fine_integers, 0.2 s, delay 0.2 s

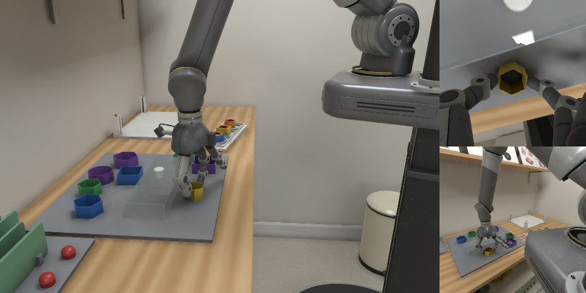R 448 265 46, 0 -5 -100, 3 -100 5, 46, tips 0 -37 176, 30 124 157, 0 33 178, -30 119 162. Camera -11 1010 472, 43 -83 -35, -89 -46 -1
44824,26501,4557,30885,475,50,4634,0,-3695,17574,3034,12431,15741,0,3269,17797,-3034,11927,16172

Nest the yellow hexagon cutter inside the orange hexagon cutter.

44834,26522,4752,30885,477,52,2785,0,-3226,17507,3034,11882,16193,0,2534,17634,-3034,11818,16179
